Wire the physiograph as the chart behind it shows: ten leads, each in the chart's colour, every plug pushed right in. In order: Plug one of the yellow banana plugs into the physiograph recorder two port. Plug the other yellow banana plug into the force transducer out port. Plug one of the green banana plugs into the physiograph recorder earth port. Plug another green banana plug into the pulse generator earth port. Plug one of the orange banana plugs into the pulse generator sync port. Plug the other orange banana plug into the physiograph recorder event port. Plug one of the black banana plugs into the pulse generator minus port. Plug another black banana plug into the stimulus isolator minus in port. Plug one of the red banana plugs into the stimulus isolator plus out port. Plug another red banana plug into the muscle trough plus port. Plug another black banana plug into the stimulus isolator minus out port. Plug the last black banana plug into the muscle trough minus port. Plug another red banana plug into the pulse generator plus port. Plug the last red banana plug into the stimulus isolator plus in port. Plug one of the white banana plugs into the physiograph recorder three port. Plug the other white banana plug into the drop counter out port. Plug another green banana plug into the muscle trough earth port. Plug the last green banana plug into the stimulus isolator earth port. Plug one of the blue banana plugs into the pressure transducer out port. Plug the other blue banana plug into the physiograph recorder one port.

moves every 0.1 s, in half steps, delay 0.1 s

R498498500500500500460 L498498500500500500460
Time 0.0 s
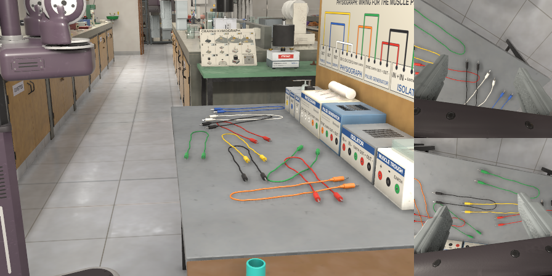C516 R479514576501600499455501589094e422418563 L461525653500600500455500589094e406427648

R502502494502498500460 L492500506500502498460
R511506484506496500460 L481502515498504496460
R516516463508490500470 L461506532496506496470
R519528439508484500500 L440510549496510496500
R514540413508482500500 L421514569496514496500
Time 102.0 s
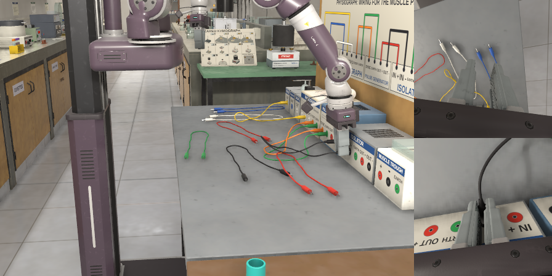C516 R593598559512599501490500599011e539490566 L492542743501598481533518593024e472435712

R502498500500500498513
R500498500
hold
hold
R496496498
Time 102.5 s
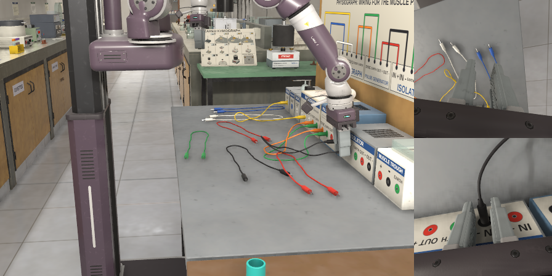C516 R593598559513599501490500599024e539489566 L492542743501598481533518593024e472435712

R494486497
R492474495
R487454487500500502500
R479440472500502502500
R472448441500512502500
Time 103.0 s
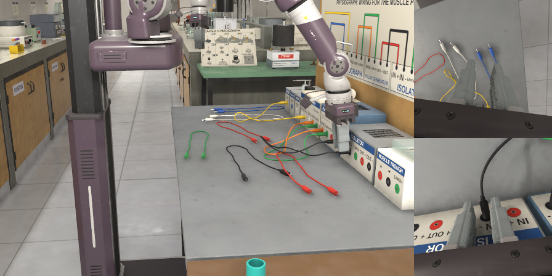C516 R591591557513599501490500600024e537480564 L492542743501598481533518593024e472435712

R467466410502530502500
R464482394502558504500
R464492392500582504500
R462500394500594502500
R460504394500598502500
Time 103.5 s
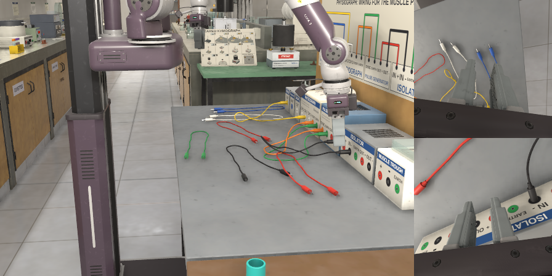C516 R583584533511599497537499593024e532475550 L492542743501598481533518593024e472435712

R461506402500596502500
R466506412498592502500
R472504435498572502500
R484502458498546502500
R490500481500524500500
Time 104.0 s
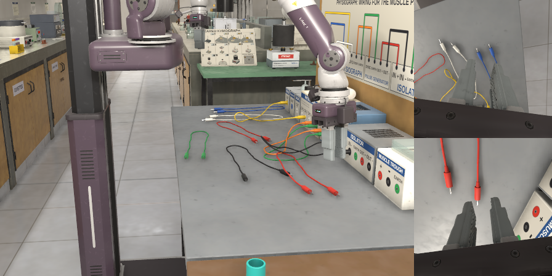C516 R574586512505599491591500542024e529479540 L492542743501598481533518593024e472435712

hold
R498498500
hold
R500500500 Le499506494
R500516500498504500500
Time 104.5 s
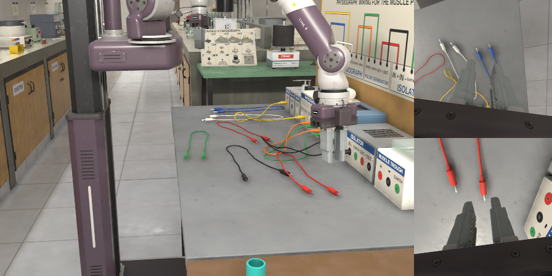C516 R574586510504599491593499536024e529479540 L492542743501598481533518593024e472435711

R500534500498508502500
R500552500500510500500
R498564502500510500500
R498560502
R498548500500504500500
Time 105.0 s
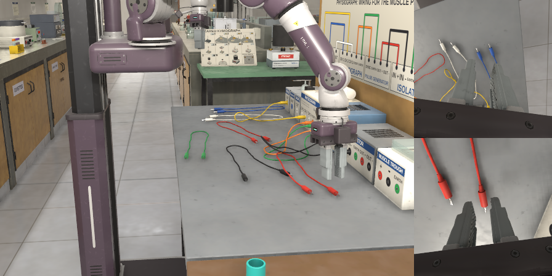C516 R574600510502599490596501529024e531492540 L492542743501598481533518593024e472436711

R498532500
R498520500
R498508500
R498502500
hold
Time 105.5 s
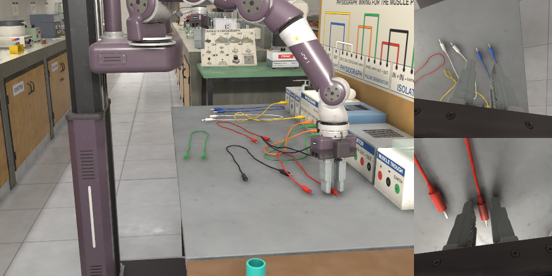C516 R574605510502599490596501528024e531497539 L492542743501598481533518593024e472436711

R498500500500500498476
R498498500
hold
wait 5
R498498502
hold
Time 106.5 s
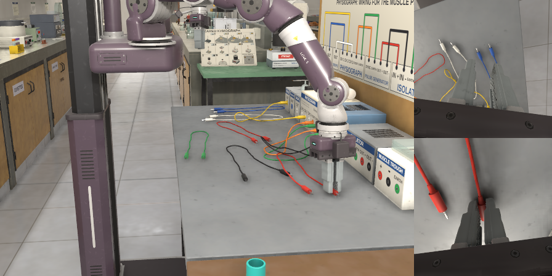C516 R574605510503599490596500528011e531497539 L492542743501598481533518593024e472436711

R500498502
hold
hold
R498490502
R498482504500498500500
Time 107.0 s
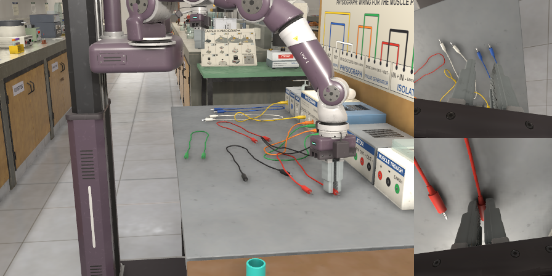C516 R574604511503599490596500528011e531496540 L492542743501598481533518593024e472436711

R499466510500488500500
R500454518500474500500
R505448531500450500500
R508452545500432502500
R508462557500422502500
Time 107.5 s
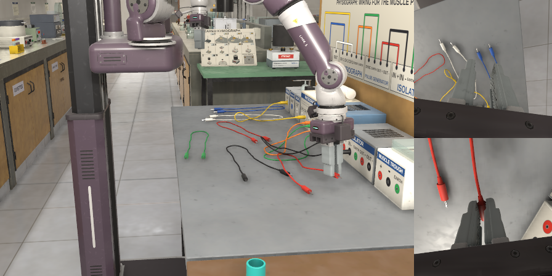C516 R575594517506599491581500558011e531484543 L492542743501598481533518593024e472436711

R510472565502420500500
R515480568502420500500
R520486566502420500500
R529502557502420500500
R540518546502422498500
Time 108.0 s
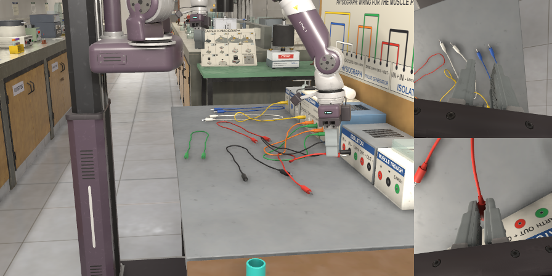C516 R581589534510599497521501598011e533479551 L492542743501598481533518593024e472436711

R539528528502442498500
R535526511500462498500
R524520502500480498500
R514512501
hold
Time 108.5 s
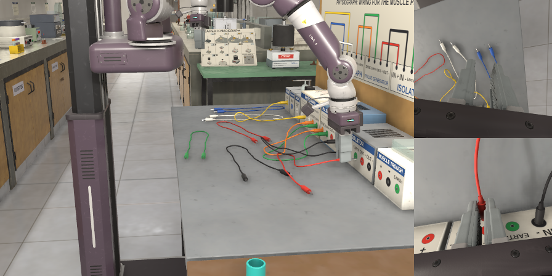C516 R589596538510599501489500599011e536489553 L492542743501598481533518593024e472436711

hold
hold
hold
R504500496500500502500
R510502497499500506500
R512502499
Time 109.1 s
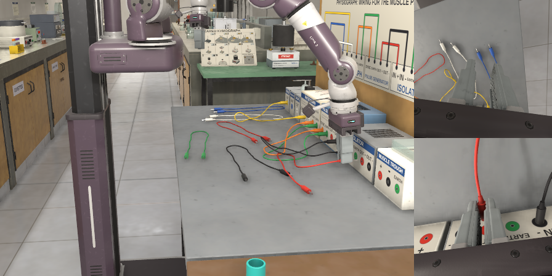C516 R590596538508600501489500599011e537491553 L492542743501598481533518593024e472436711

R514500501
R514498501
R516498502
R518498502
R522498502500500496500
